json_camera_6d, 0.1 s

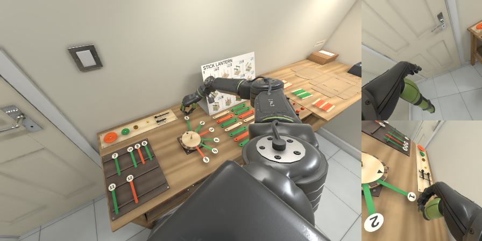R 44 -45 814, -7 67 74, -99 1 -10, 0, tips 17 45 120, 22 58 124, 6 58 123, -10 41 65, -22 39 58. L -571 305 79, 0 67 74, 66 56 -51, 96, tips 15 12 123, 21 -106 124, 4 -106 125, -13 -107 122, -28 -104 102. Base. Head -41 48. Camera 607, 0 -67 -74
{"right": {"position": [0.044, -0.045, 0.814], "rotation": [0.078, 0.739, -0.669, -0.995, 0.014, -0.100], "gripper": 0.000, "thumb": [0.017, 0.045, 0.120], "index": [0.022, 0.058, 0.124], "middle": [0.006, 0.058, 0.123], "ring": [-0.010, 0.041, 0.065], "little": [-0.022, 0.039, 0.058]}, "left": {"position": [-0.571, 0.305, 0.079], "rotation": [0.754, -0.488, 0.439, 0.656, 0.560, -0.506], "gripper": 0.096, "thumb": [0.015, 0.012, 0.123], "index": [0.021, -0.106, 0.124], "middle": [0.004, -0.106, 0.125], "ring": [-0.013, -0.107, 0.122], "little": [-0.028, -0.104, 0.102]}, "base": [0.000, 0.000, 0.000], "head": [-0.717, 0.837]}

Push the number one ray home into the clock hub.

{"right": {"position": [0.044, -0.040, 0.818], "rotation": [0.075, 0.741, -0.667, -0.995, 0.012, -0.098], "gripper": 0.006, "thumb": [0.015, 0.031, 0.125], "index": [0.023, 0.064, 0.126], "middle": [0.007, 0.064, 0.126], "ring": [-0.010, 0.041, 0.066], "little": [-0.022, 0.039, 0.060]}, "left": {"position": [-0.571, 0.305, 0.079], "rotation": [0.754, -0.489, 0.438, 0.656, 0.560, -0.506], "gripper": 0.096, "thumb": [0.015, 0.012, 0.123], "index": [0.021, -0.106, 0.124], "middle": [0.004, -0.106, 0.125], "ring": [-0.013, -0.107, 0.122], "little": [-0.028, -0.104, 0.102]}, "base": [0.000, 0.000, 0.000], "head": [-0.716, 0.837]}
